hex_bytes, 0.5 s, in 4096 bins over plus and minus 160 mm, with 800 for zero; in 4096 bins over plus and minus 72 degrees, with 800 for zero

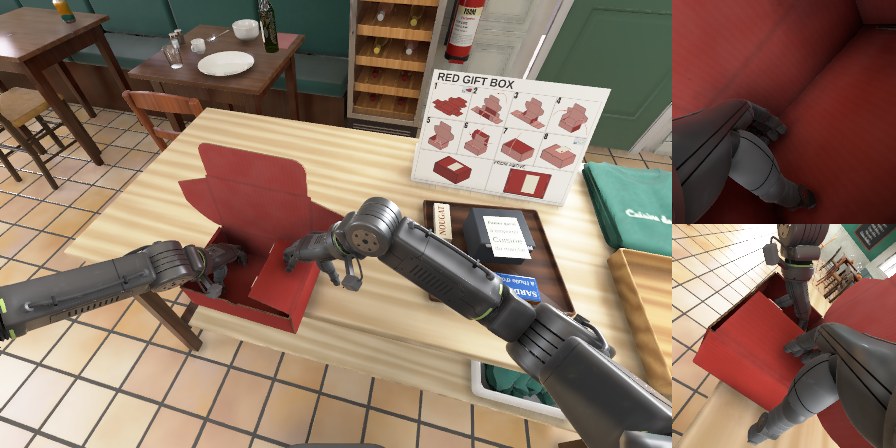R -47 531 316, -4 100 1, -95 -4 32, 81, tips 13 -11 103, 18 88 105, 3 92 105, -10 90 102, -23 85 87. L -235 624 371, 0 100 2, -40 2 -91, 68, tips 12 2 104, 17 -78 105, 3 -79 105, -10 -79 102, -23 -80 90. Base. Head 0 50. Camera 1418, 0 77 64, 100 0 0

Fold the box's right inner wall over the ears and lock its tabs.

7FF7FD8058008008000008008008008008008007FD7D68018008008008008008008008047FE80080080055980C801805800800800800800800800800800800800800800800800800800
